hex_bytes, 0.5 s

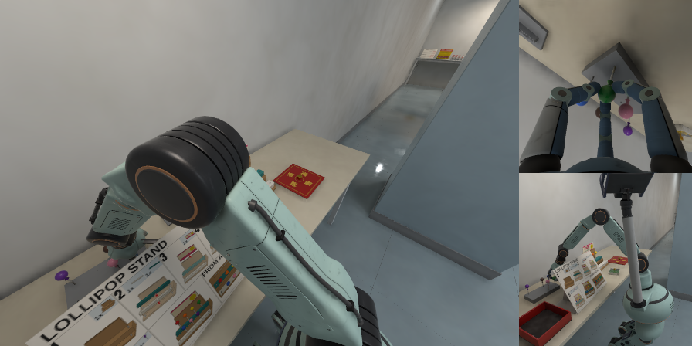R -426 572 293, -37 90 24, -41 7 -91, 21, tips 0 -17 146, 17 10 146, -16 9 146. Base. Camera 670, 0 63 77, 100 0 0

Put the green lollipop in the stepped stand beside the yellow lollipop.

7667D069F800800800F5E80080080080C805804800800800800800800
